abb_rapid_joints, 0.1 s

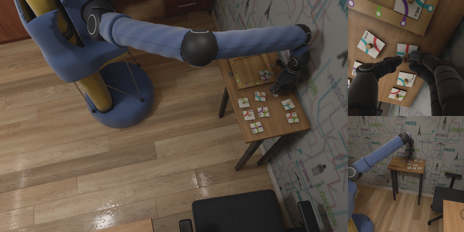R joints -37 123 14 78 -67 31 98, 710 -805 820, 0 0 -100, 100 2 0, 15, tips 0 -20 176, 15 18 178, -15 18 178. Torso joints 456. Base. Camera 5 -1180 1994, 14 38 -91, 89 -45 -5
MoveAbsJ [-37.3,123.4,13.9,77.7,-67.2,30.9,98.4], vmax, fine, tool0;
g_MoveTo 14.8;
Set_thumb [0.0,-19.5,176.2];
Set_index [15.2,18.0,178.1];
Set_middle [-15.2,17.5,177.6];
Set_torso [455.5];
Set_base [0.0,0.0,0.0];

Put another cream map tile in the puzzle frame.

MoveAbsJ [-37.7,123.1,14.0,77.8,-66.7,30.5,98.7], vmax, fine, tool0;
g_MoveTo 6.8;
Set_thumb [0.0,-16.1,176.2];
Set_index [15.2,13.6,178.1];
Set_middle [-15.2,13.9,177.6];
